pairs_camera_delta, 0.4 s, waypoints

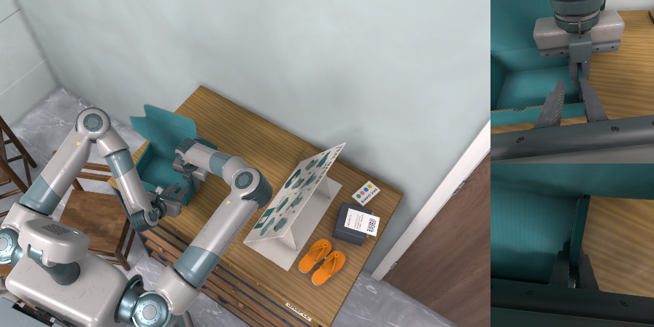R -198 92 1744, 0 53 85, 93 32 -20, 9. L -239 92 1645, 33 -34 88, 93 29 -23, 30. Base. Camera 1544, 0 -53 -85

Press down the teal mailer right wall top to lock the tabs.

R: position x=+0 y=-1 z=-2 rotation rx=+0.4 ry=-0.5 rz=+0.4 grip=+15 | L: position x=-20 y=-11 z=-17 rotation rx=-2.4 ry=-2.8 rz=+2.1 grip=+1
